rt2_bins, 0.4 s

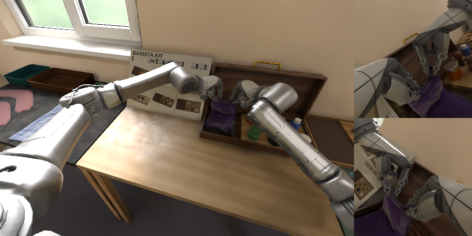R 770 -47 138, 37 24 -90, 82 36 44, 0, tips 17 43 135, 26 56 136, 3 51 135, -11 46 60. L 778 26 131, 32 -32 -89, -75 49 -44, 0, tips 17 -40 135, 25 -54 135, 8 -54 136, -11 -47 60. Base. Head 17 41. Camera 137 25 549, 71 22 -66, 29 -96 0

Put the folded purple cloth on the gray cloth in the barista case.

0 116 130 112 127 131 124 255 128 128 128 128 128 128 128 128 128 128 128 128 116 130 113 129 130 126 255 128 128 128 128 128 128 128 128 128 128 128 128 128 128 128 128 128
